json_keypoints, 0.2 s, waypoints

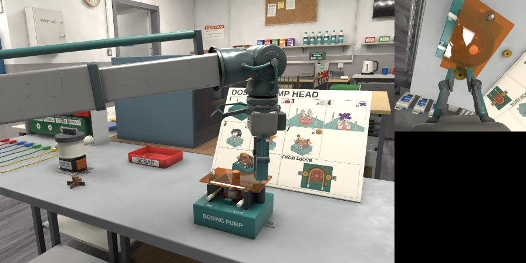R 601 632 1004, 0 0 -100, -52 85 0, 25. Base. Camera 838 27 1241, -54 81 -23, 84 54 -3
{"arm": {"points": [601.5, 632.4, 1123.6, 612.7, 613.1, 1003.5, 589.3, 651.6, 1003.6]}, "base": [0.0, 0.0, 0.000]}

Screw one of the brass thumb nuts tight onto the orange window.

{"arm": {"points": [601.5, 632.4, 1117.7, 606.3, 623.6, 997.7, 595.6, 641.2, 997.7]}, "base": [-0.1, 0.0, 0.000]}
